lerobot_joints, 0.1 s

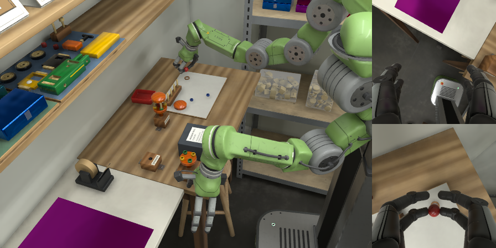R joints 27 22 30 48 151 90 -110, 640 -496 63, 35 -23 -91, -55 -84 0, 14, tips 18 -15 131, 18 15 131, -18 18 133, -18 -18 133. L joints 24 -41 84 77 133 133 -147, 431 341 151, 25 7 -97, 26 -96 0, 126, tips 18 74 147, 18 -74 147, -18 -74 147, -18 74 147. Torso joints 793. Base. Camera 304 907 979, 18 -73 -66, -98 -18 -7
{"right_j1.pos": 27.1, "right_j2.pos": 22.4, "right_j3.pos": 30.4, "right_j4.pos": 47.8, "right_j5.pos": 150.8, "right_j6.pos": 90.3, "right_j7.pos": -110.4, "right_grip.pos": 11, "right_thumb_x.pos": 18.4, "right_thumb_y.pos": -14.9, "right_thumb_z.pos": 130.6, "right_index_x.pos": 18.4, "right_index_y.pos": 14.9, "right_index_z.pos": 130.8, "right_middle_x.pos": -18.4, "right_middle_y.pos": 17.6, "right_middle_z.pos": 132.5, "right_ring_x.pos": -18.4, "right_ring_y.pos": -18.4, "right_ring_z.pos": 132.8, "left_j1.pos": 24.0, "left_j2.pos": -41.0, "left_j3.pos": 83.8, "left_j4.pos": 77.0, "left_j5.pos": 133.4, "left_j6.pos": 132.8, "left_j7.pos": -146.7, "left_grip.pos": 100, "left_thumb_x.pos": 18.4, "left_thumb_y.pos": 74.0, "left_thumb_z.pos": 146.6, "left_index_x.pos": 18.4, "left_index_y.pos": -74.1, "left_index_z.pos": 146.5, "left_middle_x.pos": -18.4, "left_middle_y.pos": -74.1, "left_middle_z.pos": 146.5, "left_ring_x.pos": -18.4, "left_ring_y.pos": 74.1, "left_ring_z.pos": 146.5, "t1.pos": 793.3, "forward.pos": 0.0, "left.pos": 0.0, "turn_left.pos": 0.0}

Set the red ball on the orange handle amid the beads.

{"right_j1.pos": 26.5, "right_j2.pos": 20.8, "right_j3.pos": 31.6, "right_j4.pos": 49.1, "right_j5.pos": 150.3, "right_j6.pos": 91.3, "right_j7.pos": -110.8, "right_grip.pos": 11, "right_thumb_x.pos": 18.4, "right_thumb_y.pos": -14.8, "right_thumb_z.pos": 130.6, "right_index_x.pos": 18.4, "right_index_y.pos": 14.7, "right_index_z.pos": 131.0, "right_middle_x.pos": -18.4, "right_middle_y.pos": 8.6, "right_middle_z.pos": 128.5, "right_ring_x.pos": -18.4, "right_ring_y.pos": -9.4, "right_ring_z.pos": 128.8, "left_j1.pos": 24.0, "left_j2.pos": -41.0, "left_j3.pos": 83.8, "left_j4.pos": 77.1, "left_j5.pos": 133.4, "left_j6.pos": 132.8, "left_j7.pos": -146.7, "left_grip.pos": 100, "left_thumb_x.pos": 18.4, "left_thumb_y.pos": 74.0, "left_thumb_z.pos": 146.6, "left_index_x.pos": 18.4, "left_index_y.pos": -74.1, "left_index_z.pos": 146.5, "left_middle_x.pos": -18.4, "left_middle_y.pos": -74.1, "left_middle_z.pos": 146.5, "left_ring_x.pos": -18.4, "left_ring_y.pos": 74.1, "left_ring_z.pos": 146.5, "t1.pos": 793.3, "forward.pos": 0.1, "left.pos": 0.0, "turn_left.pos": 0.0}
